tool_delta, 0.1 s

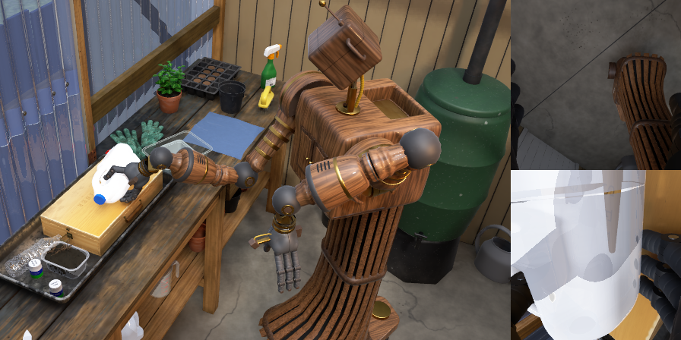R -378 1353 1636, -68 71 16, 69 70 -16, 75, tips 0 -51 145, 23 42 147, 0 41 147, -23 41 147. L 156 1184 1136, 0 100 0, -38 0 93, 126, tips 0 76 145, 23 -74 147, 0 -74 147, -23 -74 147. Camera 1504, 5 60 80, 100 -8 0

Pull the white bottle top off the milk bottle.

R500500500500500500497t500503500i500500499m500499500r500499500 L500500500
